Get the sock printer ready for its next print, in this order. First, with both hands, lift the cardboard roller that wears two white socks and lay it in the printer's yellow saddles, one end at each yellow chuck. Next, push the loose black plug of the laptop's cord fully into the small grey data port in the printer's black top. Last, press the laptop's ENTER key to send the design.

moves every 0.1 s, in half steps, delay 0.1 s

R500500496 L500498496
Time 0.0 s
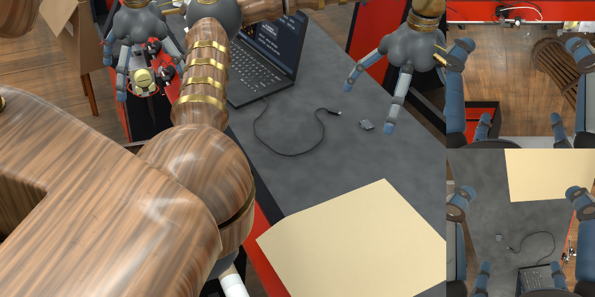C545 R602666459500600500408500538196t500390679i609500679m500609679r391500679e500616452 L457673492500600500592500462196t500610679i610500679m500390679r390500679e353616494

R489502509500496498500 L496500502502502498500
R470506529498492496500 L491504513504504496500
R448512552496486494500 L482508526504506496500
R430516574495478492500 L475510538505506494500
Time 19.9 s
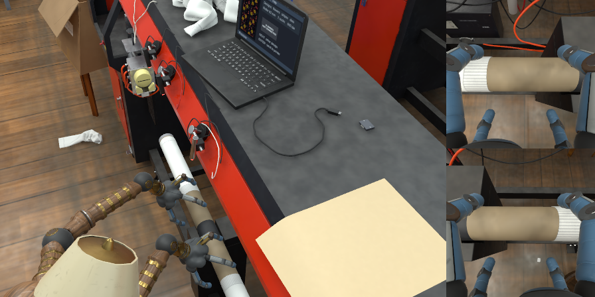C545 R497920513559576525478546414167t500407679i594500679m500594679r406500679e421876397 L465921589559577525577455456167t500593679i593500679m500407679r407500679e360858489

R547556512i490500500m500489500r511500500e538526521 L545552514t500494500i487500500m500513500r513500500
R549560514502502502500t500503500i490500500m500489500r511500500e542526523 L549558514t500498500i487500500m500513500r513500500
R547556514t500503500i489500500m500489500r511500500 L547556514t500498500i487500500m500513500r513500500
R537546511t500505500i489500500m500489500r511500500 L539544511t500494500i487500500m500513500r513500500
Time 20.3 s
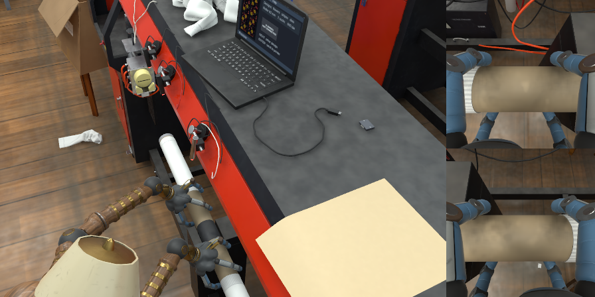C545 R507932516560577524477545414141t500419679i581500679m500580679r420500679e428881401 L475932592559577524577454456138t500580679i577500679m500423679r423500679e375860490

R527532506t500507500i489500500m500488500r512500500 L529530506t500491500i488500500m500512500r512500500
R514514501t500508500i489500500m500488500r512500500 L514514503t500491500i488500500m500512500r512500500
Rt500508500i488500500m500488500r512500500 Lt500489500i488500500m500512500r512500500
Rt500511500i488500500m500488500r512500500 Lt500488500i488500500m500512500r512500500
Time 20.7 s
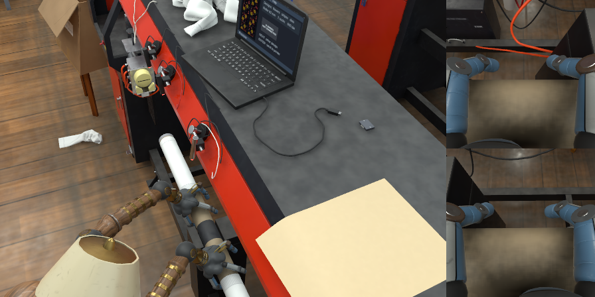C545 R513940518559577524476546414119t500427679i567500679m500565679r435500679e433883403 L481940594559577524577454456114t500572679i562500679m500438679r438500679e387861490

Rt500512500i487500500m500487500r513500500 Lt500488500i488500500m500512500r512500500
Rt500512500i487500500m500487500r513500500 Lt500488500i488500500m500512500r512500500
Rt500512500i487500500m500487500r513500500 Lt500488500i489500500m500511500r511500500
Rt500512500i488500500m500494500r506500500 Lt500488500i495500500m500505500r505500500
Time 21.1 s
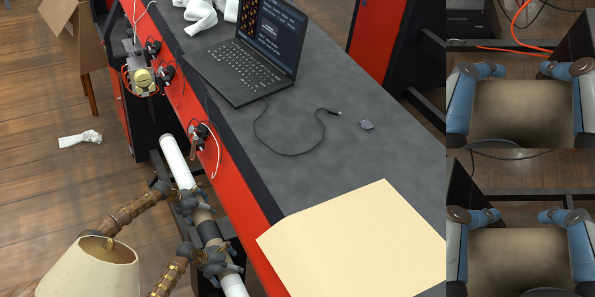C545 R513940518559577525477546414090t500441679i552500679m500550679r450500679e433883403 L481940594559577525577455456084t500556679i547500679m500453679r453500679e387861490

Rt500512500i493500500m500494500r506500500 Lt500499500i499500500m500501500r501500500
Rt500503499i494500498m500494498r507500498 Lt500495498i489500496m500511496r511501496
Rt500508496i484501493m500482493r520499492 Lt500487495i477499490m501523490r523501490
Rt500516493i474501487m500472487r529499486 Lt500481492i471499486m501529486r529501486
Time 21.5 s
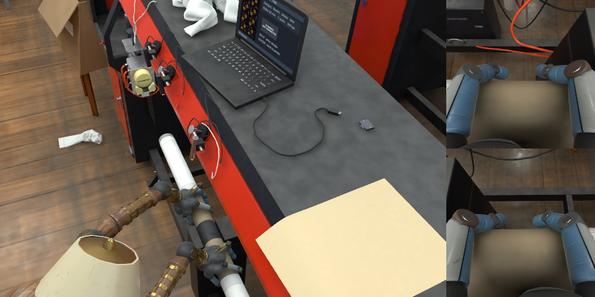C545 R513940518559577525476546414071t500452679i543500679m500542679r457501679e433883403 L482940594559577525577455456071t500549679i541501678m500459678r458499678e387861490

Rt500518493i474502488m501474488r527499487 Li478497490m502522490r522502490
Ri481503492m503482493r520496492 Li485495494m504516494r516505494
Ri486505495m505487495r515493495 Lt500488496i488494496m505513496r514507496
Ri487505496m506487495r515492495 Lm506514496
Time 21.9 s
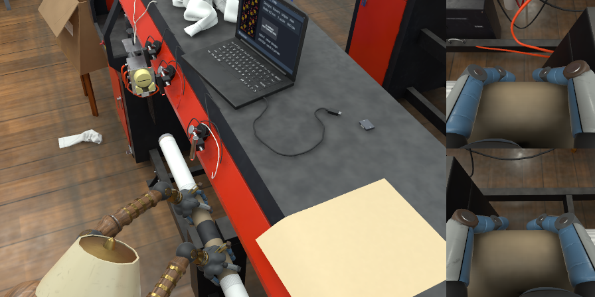C545 R513941518559577525476546414052t500458675i530497672m496529673r470504672e433884403 L482941595559577525577455456052t500542675i529503672m496470672r470496672e387861490

Ri487506496m506486495r516491495 Li487493496m506515495r515508495
L498490496
R498492498m507486495r516490494 L498486496i487492496m507515494r515509494
R498490498 L498486496
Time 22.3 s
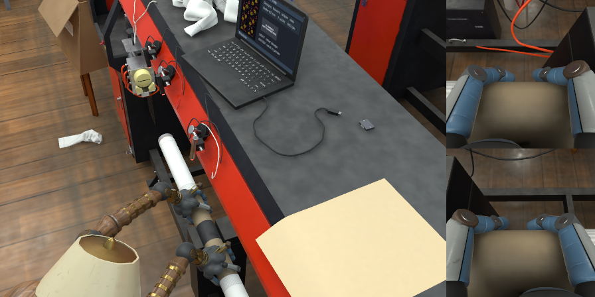C545 R513941518560576525477546414052t500458675i531497673m496530673r469504674e433884403 L481941595559576525577455456053t500541675i530503673m496469674r469496674e386862490

Rt500512496i486507495m508486495r517489493 Li486492495m508515494r516511494
hold
Ri486508495r517488493 L500490496
Li486491494m509515494r515512493
R498482498t500513495m509486494r517487492 L500478496
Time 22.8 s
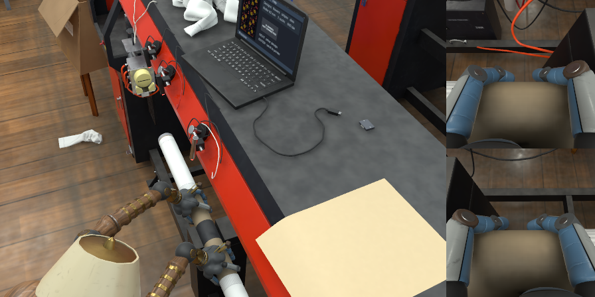C545 R513940518560576525477546414053t500458675i531498673m496530674r469503674e433884403 L481940595560576525577455455053t500541675i530503674m497469674r469497674e385861490

R498462498t500512496r517486493 L500460496
R498440498 L498438496i486490494m510515493r514513494
R496422500i486508495m510487495r516485494 L496420496
R485414507 L484410505
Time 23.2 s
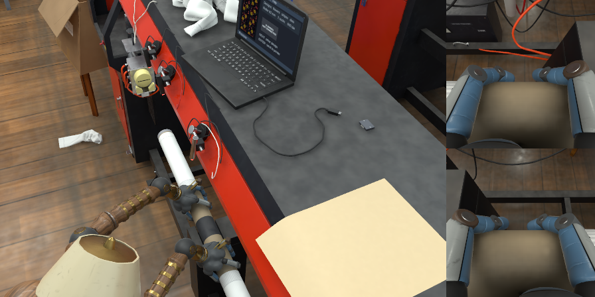C545 R513932518560576525477546414052t500458675i531498674m496530673r469503674e431881403 L481931595560576525577455455053t500541675i530502673m497469673r469497673e382859491

R467416517 L467414515i486489495m511514495r514515495
R448420530t499513495i486509494m512487495r517484492 L450420528
R435426539 L435424537
R425426538 L427426536i486488494m512515494r515515493
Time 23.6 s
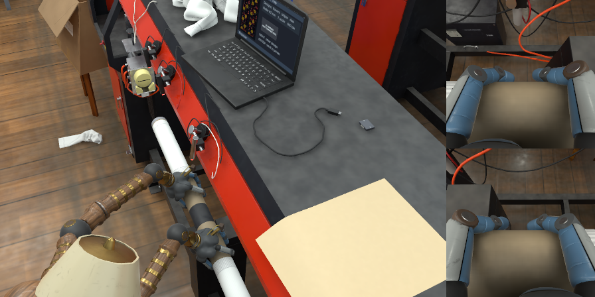C545 R504915523560576525477546414052t500458675i531498673m497530673r469502674e426873407 L473914600560576526577455455053t500542675i530502674m497469673r469498674e375851494

R422426531t499513495i486510495m512487495r516483493 L424424528
R423422512500500500500 L425422510498500500500
R423422492 L425418492498500498500m513515494r515517494
R422422478502500500500m514487495 L424420478498500498500e435488489
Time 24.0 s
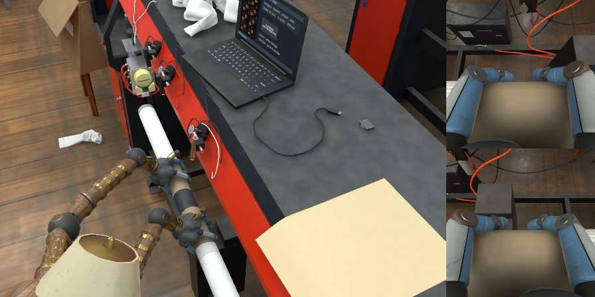C545 R487899529560576525477546414052t500459675i531498674m497530674r469502674e421862410 L456899605560576526577455455053t500542675i530502673m497469673r469498673e366844495

R424420476502500498500 L424418476
R432416478 L432414478498500498500t499488496i486487494m514514494r515517493
R442410481500500498500e480464496 L442408481498500496500
R463400485502500498500 L463400485
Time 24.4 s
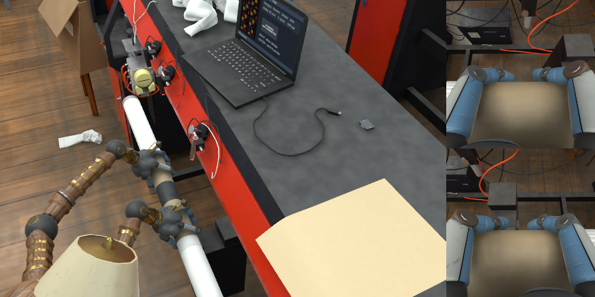C545 R471882524562574526478547415053t500459675i531498674m497531674r469502674e413855405 L440882601562574526576453454053t500542675i530502673m497469673r469498674e348841491

R483392491502500498500t499513495i486511494m515486494 L485390493498500498500m516514494
R500388496502500498500 L500384498498500496500
R504388498502500498500 L504386498498500496500
R510394501502500498500 L510392501500500498500
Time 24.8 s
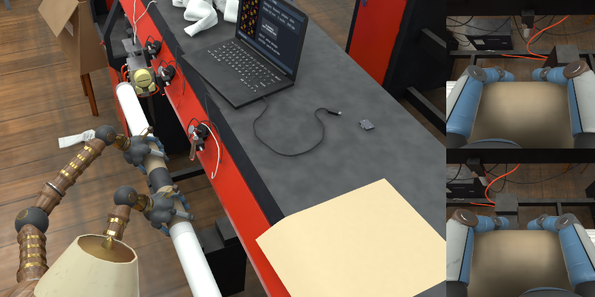C545 R468859523564572526480549415053t500459675i531498674m497531674r469502674e409845406 L437859600564572527574451454053t500542675i530502673m497469673r469498674e342832491

R522404504502500498500 L523400506500500498500
R541432513t499513495i486511495m516486494 L541430513498500498500
R554466518 L556462519t499487495i486486494m517514494
R560488521 L560486523
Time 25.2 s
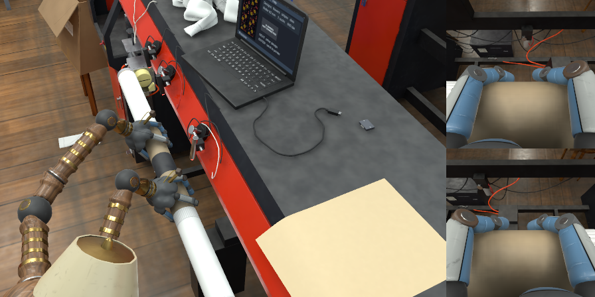C545 R475842526565571527481550416053t500459675i531498674m497531674r469502674e410835412 L443842602565571527573450453053t500542675i530502673m497469673r469498674e347821494

R560494521 L560490521
R553502516t499513495i485512494m517486494 L556500517
R545512512 L553514516
R535522509500502500500 L543530512
